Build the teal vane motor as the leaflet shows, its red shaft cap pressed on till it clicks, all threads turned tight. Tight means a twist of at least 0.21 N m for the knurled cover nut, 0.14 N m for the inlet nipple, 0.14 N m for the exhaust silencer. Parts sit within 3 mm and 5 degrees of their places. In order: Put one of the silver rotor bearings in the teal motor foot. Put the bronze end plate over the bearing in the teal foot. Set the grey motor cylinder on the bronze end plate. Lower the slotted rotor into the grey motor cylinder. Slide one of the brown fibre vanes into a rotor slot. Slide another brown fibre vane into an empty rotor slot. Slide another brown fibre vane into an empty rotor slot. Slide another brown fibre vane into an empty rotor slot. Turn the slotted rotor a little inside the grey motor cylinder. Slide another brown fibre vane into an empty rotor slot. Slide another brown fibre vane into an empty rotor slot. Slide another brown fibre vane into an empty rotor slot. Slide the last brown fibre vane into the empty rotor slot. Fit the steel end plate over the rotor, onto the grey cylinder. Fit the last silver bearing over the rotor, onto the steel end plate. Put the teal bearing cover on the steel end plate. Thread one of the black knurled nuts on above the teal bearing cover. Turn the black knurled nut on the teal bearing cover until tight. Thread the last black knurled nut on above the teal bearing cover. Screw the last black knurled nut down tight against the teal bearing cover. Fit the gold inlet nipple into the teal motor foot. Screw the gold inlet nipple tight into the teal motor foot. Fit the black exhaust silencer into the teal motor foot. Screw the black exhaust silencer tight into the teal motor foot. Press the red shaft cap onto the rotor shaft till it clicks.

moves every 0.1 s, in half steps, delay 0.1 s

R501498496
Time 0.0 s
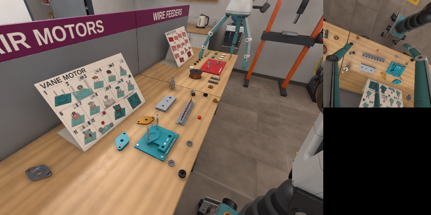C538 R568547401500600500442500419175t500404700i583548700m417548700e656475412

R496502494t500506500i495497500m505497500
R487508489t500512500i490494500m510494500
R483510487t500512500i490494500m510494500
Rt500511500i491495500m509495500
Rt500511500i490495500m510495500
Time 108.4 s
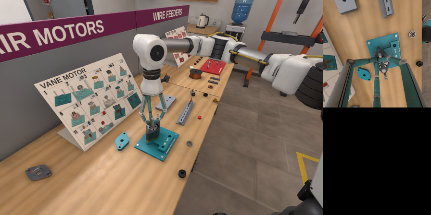C538 R496607368500600497530497405009t500491700i510506699m490505699e568543421

hold
hold
hold
R501466496e500484500
R503436497t500503500i498499500m502499500
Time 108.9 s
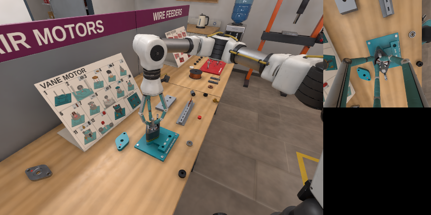C538 R496607368500600497530497405019t500484700i514508699m486508699e568543421

R504414500500496500500t500504499i497498499m504497499
R514414509500488500500t500506498i494496498m507496498
R542430542502458501500t500501500i500499500m501499500
R574450575501426503500t500498501i501501501m498501501
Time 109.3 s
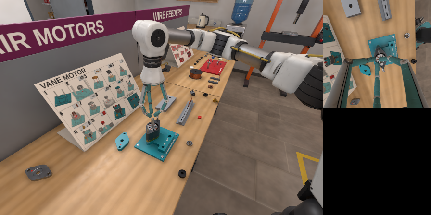C538 R497595369500600497533497406008t500489698i509505698m491505698e568539421

R601470600503392503500
R610486610503368503500
R605500606504354501500
R597508599504348501500
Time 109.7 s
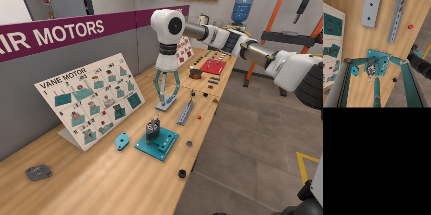C538 R511590384499600498579499438013t500487700i511507699m489506699e584539428

R593512593502344501500
R592518591502344501500
R595524594502344501500
R596534596504346501500
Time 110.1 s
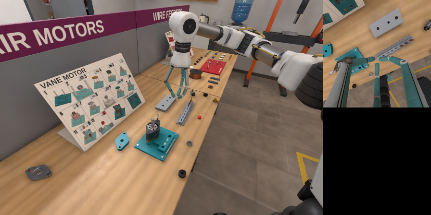C538 R525593400500600498599500517014t500487700i511507699m489506699e603541432

R597548599502358501500e636506496
R593558593502376501500e626510490
R575564573502404501500
R552560550502434501500
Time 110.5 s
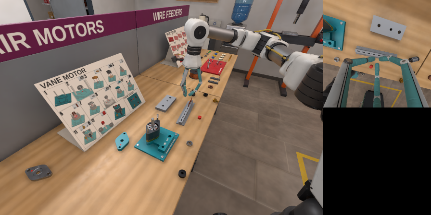C538 R540601415500600500561500579014t500487700i511507699m489506699e624541432

R531542525502462501500
R514522509
R506506502500492500500
R503500499
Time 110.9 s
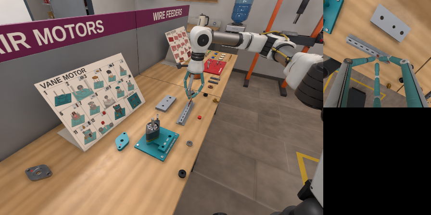C538 R545607420500600500542500591014t500487700i511507699m489506699e633542431

hold
hold
R501508498500502500500
R501518498500504500500
R501530498
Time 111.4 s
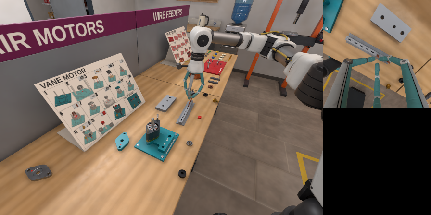C538 R545608421500600500541500591014t500487700i511507699m489506699e633542431

R501534498
R503534499
R503534497
R503530497
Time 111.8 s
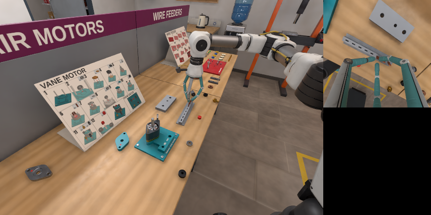C538 R545613421500600500542500591014t500487700i511507699m489506699e633542431

R501522496
R501512498
hold
hold
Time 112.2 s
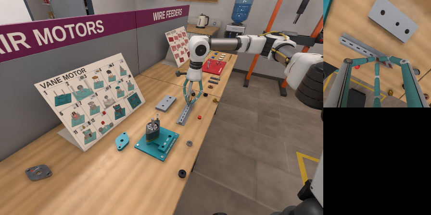C538 R545618421500600500542500591014t500487700i511507699m489506699e633542431

Rt500503500i499499500m502499500
Rt500505500i497498500m504498500
R501500496t500505500m504498500
Rt500505500i497498500m504498500
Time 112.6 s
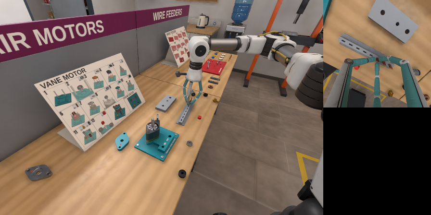C538 R545618421500600500542500591009t500490700i510506699m490505699e633542431

Rt500505500i497498500m504498500
Rt500505500i497498500m504498500
Rt500502499i499499500m502499499
Rt500505497i494496497m507496496
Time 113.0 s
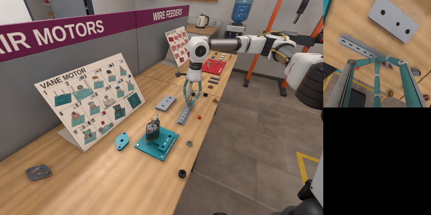C538 R545618420500600500542500591002t500494700i507505700m494504700e633542431

R503498499t500506497i493496497m507495496
Ri493496497
Rm507496498
hold
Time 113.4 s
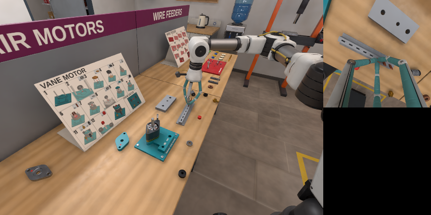C538 R545618421500600500542500591000t500495699i507504699m494503699e633542431

hold
R503466499
R501436496
R495408492500504500500
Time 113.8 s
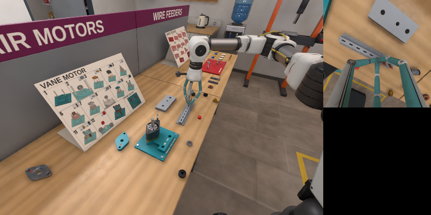C538 R545617421500600500542500591000t500495699i507504699m495503699e633542431

R486398480500508500500
R463398456500516500500
R441402430500526500500
R422412408501536498500
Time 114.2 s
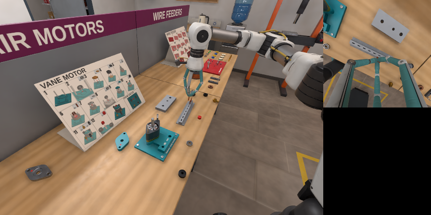C538 R542601417500600500547501588000t500495699i507504699m495503699e630541431

R409422395501544498500
R402434386501550498500i492497497m507496497
R399446382500556500500e350488490
R396456379500560500500e351482482
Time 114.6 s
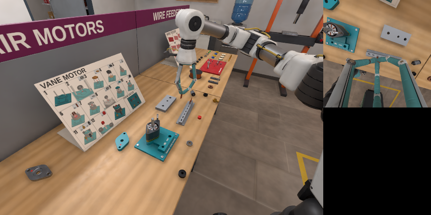C538 R528590401500600500566500575000t500496699i507504699m494503699e610541432

R395464377502562501500
R395470377502558501500
R395478377501554503500
R398488380499546502500
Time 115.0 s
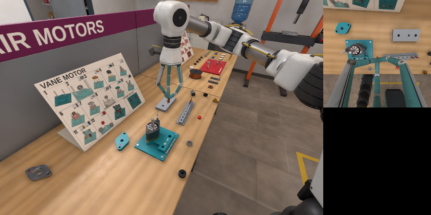C538 R511584383501600500587499550000t500496699i507504699m494503699e585537428

R404498386499540502500
R421508404499530502500
R440520426499522502500
R466544455
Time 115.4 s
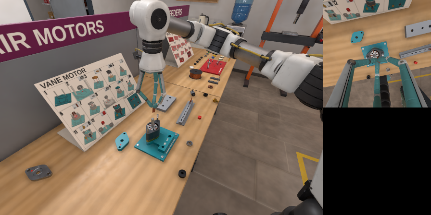C538 R496584366501600500595499531000t500496699i507504699m494503699e564536419

R485568477
R495576492
R501568498t500504499m508496497
R501542498
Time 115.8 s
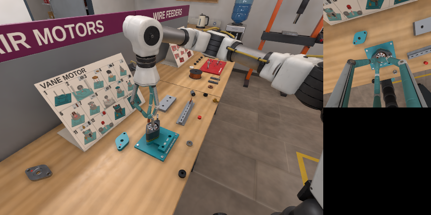C538 R492594362500600500596500527000t500496699i507504699m494503699e560539416

hold
hold
R503500497
hold
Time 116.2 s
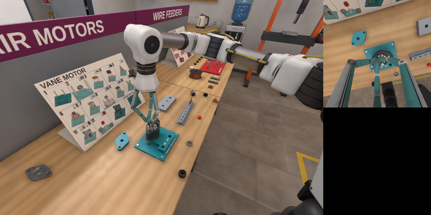C538 R492599362500600500596500527000t500495699i507504699m495503699e560541416

hold
R500498496501498496500
R498500493503496493500
R498502493504496491500
R500502496
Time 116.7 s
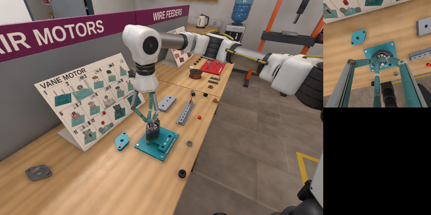C538 R492599361502600500596498528000t500495699i507504699m495503699e560541416

R501502498
R503502499
R503504497e507498505
R501506496
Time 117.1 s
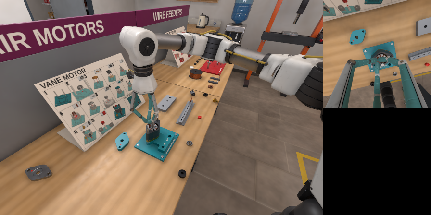C538 R492600361504600501596496529000t500495699i507504699m495503699e558541415

hold
hold
hold
hold
R503506499
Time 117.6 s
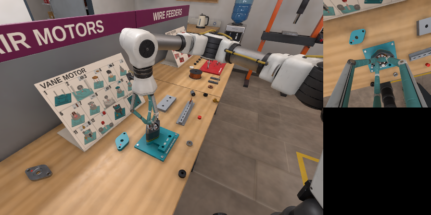C538 R492601361504600501596496529000t500495699i507504699m495503699e558541415

R503512499
R503520499
R503522497
R503522497
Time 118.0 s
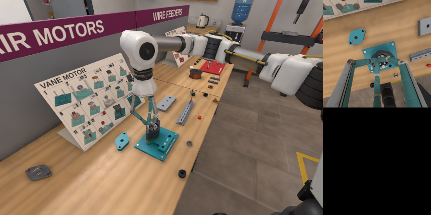C538 R492603361504600501596496529000t500495699i507504699m495503699e558541415

R503522497
R503514499
Rt500503499i494498497m506497497
Rt500501500i498499499m502499499
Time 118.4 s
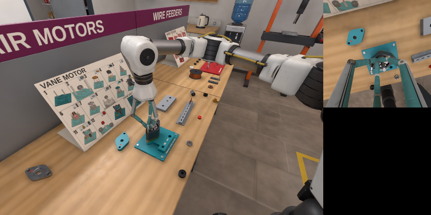C538 R492606361504600501596496529000t500495699i507504699m495503699e558543415

Rt500499500i501500500m499500500
Rt500499500i501501500m499501500
Rt500498500i502501500m499501500
Rt500497500i502501500m498501500
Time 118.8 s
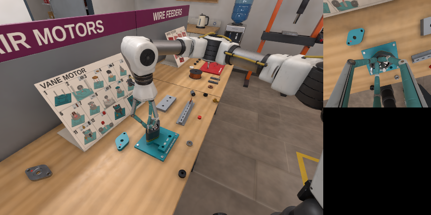C538 R492606361504600501596496529003t500494699i508505699m493504700e559543415

Rt500493500i505503500m495503500
Rt500492500i505503500m494503500
Ri503502500
hold
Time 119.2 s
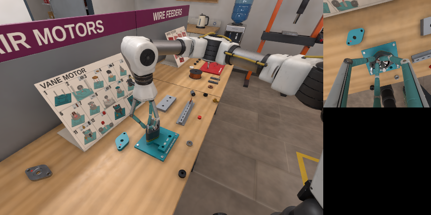C538 R492606361504600501596496529017t500486700i513508699m488507700e559543415

Rt500499500
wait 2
R501466496
R503434499t500502500i499499501m502499500
R507414503500498500500t500504499i497498499m504498499
R518414515500494500500t500506498i494496498m507496498
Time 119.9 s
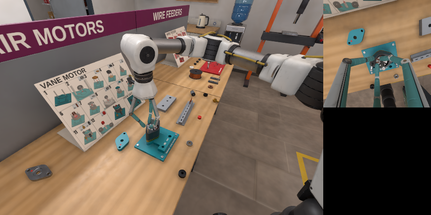C538 R492603361504600501596496529018t500485700i513508699m487507700e558542415

R546432548500486500500t500501500i498499500m502499500
R577450585497476501500t500498501i501501501m498501501
R603470616497466501500
R615486630497456501500
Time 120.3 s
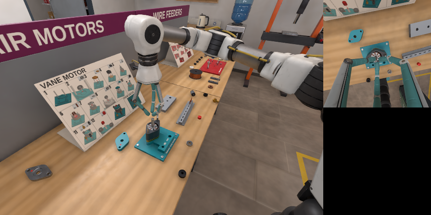C538 R496593365504600501594496533009t500488699i510506699m491505699e564538419

R619500633497448501500
R619508631499442502500
R619514631499438502500
R619520631499438502500
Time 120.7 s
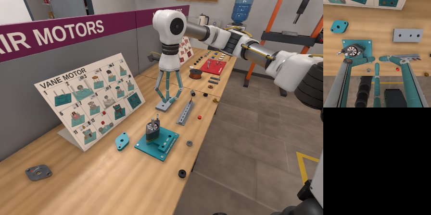C538 R515591388502600500582498557013t500486699i511507699m489506699e589540429

R617528630499440502500
R615538630499444502500
R610548621500452500500e653506492
R600556609500460500500e634510485
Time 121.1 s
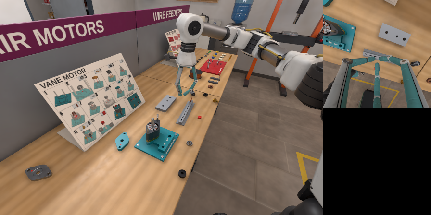C538 R533595409500600500559500581013t500486699i511507699m489506699e616541433

R576560582500472500500
R551558556502480501500
R529542530
R515522512502494501500
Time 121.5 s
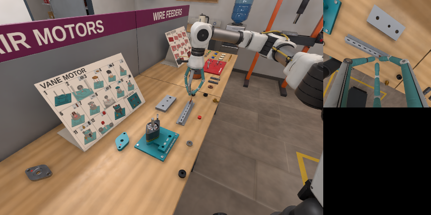C538 R546605425500600500543500590013t500486699i511507699m489506699e634542430

hold
hold
R503498499500500500500
hold
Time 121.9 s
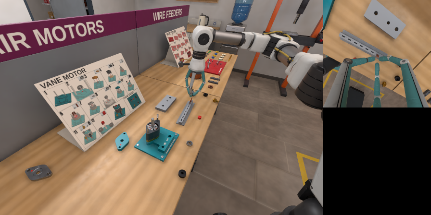C538 R548608427500600500541500591013t500486699i511507699m489506699e637542430

R501498498
R501508496500502500500
R500518496500504500500
R501528498
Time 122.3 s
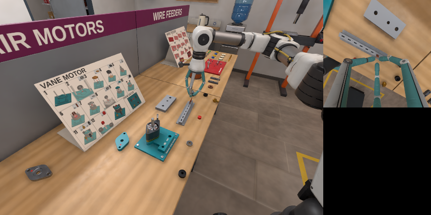C538 R548608427500600500541500591013t500486699i511507699m489506699e637542430

R501532498
R501534498
R501534496
R501530496
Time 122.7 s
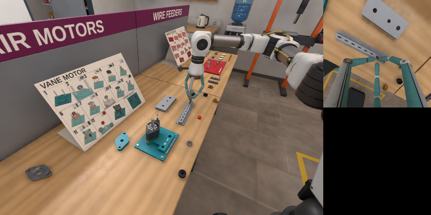C538 R547614427500600500543500590013t500486699i511507699m489506699e637542430

R501522498t500503500i498499500m502499500
R501514498t500505500i497498500m504498500
Rt500505500i496498500m504498500
Rt500505500i496498500m504498500
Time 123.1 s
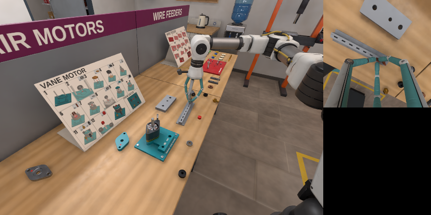C538 R547618427500600500543500590007t500490699i509505699m492505700e636541430

Rt500505500i496498500m504497500
R503498497t500501500i496497500m501500500
Rt500503498i496497498m505497498
Rt500505497i494496496m508496496
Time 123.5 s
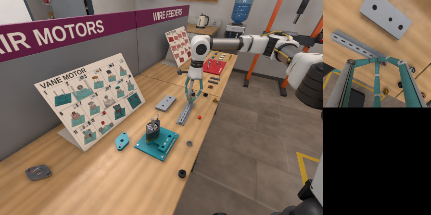C538 R547618427500600500543500590003t500493700i507504700m493504700e636541430

Ri494497497
Rm507496497
Rt500504499
R501492498
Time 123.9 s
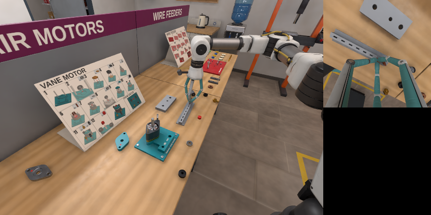C538 R547618427500600500543500590001t500494699i507504699m494503699e637541430

R501466498
R500434496
R494408487500496500500
R487398473500492500500
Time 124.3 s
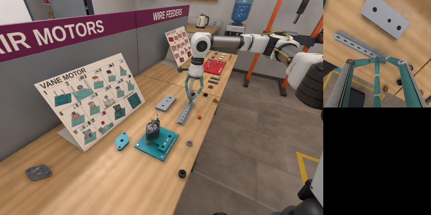C538 R547615427500600500543500590001t500494699i507504699m494503699e637541430

R465398446500486500500
R443402418500478500500
R425412392501470498500
R414424377501464498500
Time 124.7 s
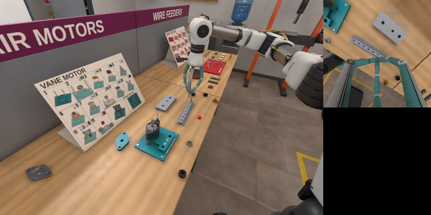C538 R542597418500600500535500594001t500494699i507504699m494503699e630541431

R409436369500458500500
R406446366500454500500
R404456363500452500500e347488487
R403464360500450500500e345484475
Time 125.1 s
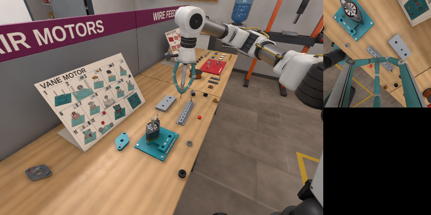C538 R527588399500600500513500599001t500494699i507504699m494503699e608540432

R403472360500454500500e350482467
R403480360500456500500e351482454
R406488364500462500500
R411498370499468502500
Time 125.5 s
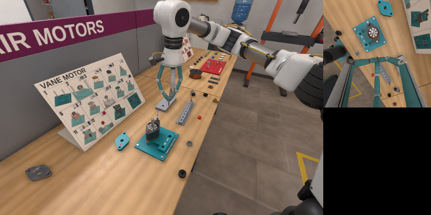C538 R511584377501600501488500599001t500494699i507504699m494503699e582538427

R427508389499476502500
R443520414499482502500i493498498m506497498
R465546446
R485568473499494502500
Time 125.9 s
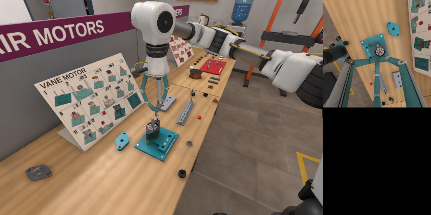C538 R500585360501600501475500597001t500494699i506504699m494503699e563536418

R497576490
R501566496
R503542499
hold
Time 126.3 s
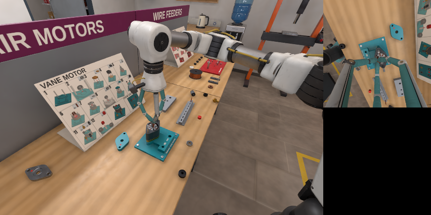C538 R498597358500600500473500596001t500494699i506504699m494504699e562541417

hold
Ri493497497m507497497
hold
R501498496
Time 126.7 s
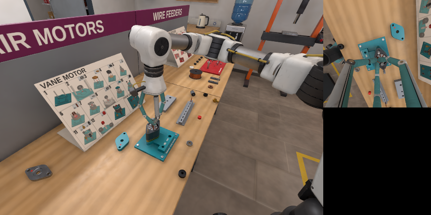C538 R498598358500600500473500596001t500494699i506504699m494504699e562542417

hold
R503500497502498501500
R503500497504498501500
R504502495506498500500
hold
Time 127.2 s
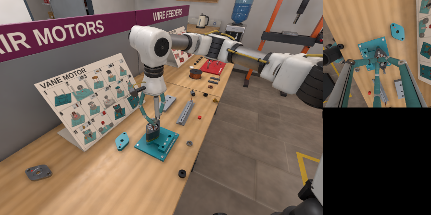C538 R498599358500600501472499596001t500494699i506504699m494504699e562542417

R501502496
R501504496
R503506499
R503506497
